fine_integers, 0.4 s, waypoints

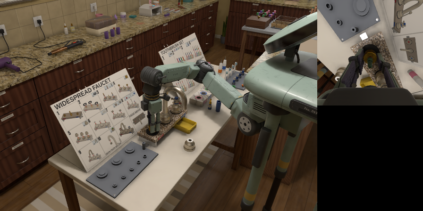R 540 306 943, -1 0 -100, 98 -21 0, 34. Base. Camera -210 918 1664, 64 -55 -54, -65 -76 0
53990,30569,94272,-24395,-19774,91,3421,0,0,0

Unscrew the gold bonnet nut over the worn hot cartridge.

53993,30570,94273,-24105,-20129,81,2440,4,1,0
